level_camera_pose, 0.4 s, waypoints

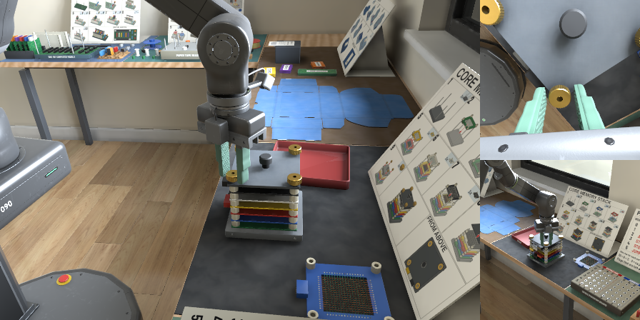R -26 359 575, 0 100 0, 78 0 -63, 31. Base. Camera 1241, -2 50 86, 100 4 0
R494590394500600500578500437031 B500500500

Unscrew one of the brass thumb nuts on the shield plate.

R494590394500600500570500429014 B499500500
